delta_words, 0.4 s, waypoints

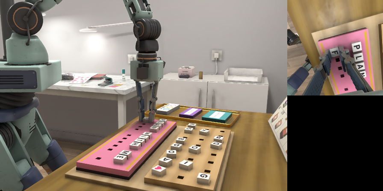R 10 254 929, 0 100 0, 93 0 -36, 22. Base. Camera 307, 0 20 98, 100 0 0

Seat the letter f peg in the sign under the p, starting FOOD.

R right 0 tipaway 0 open 15 B500500500
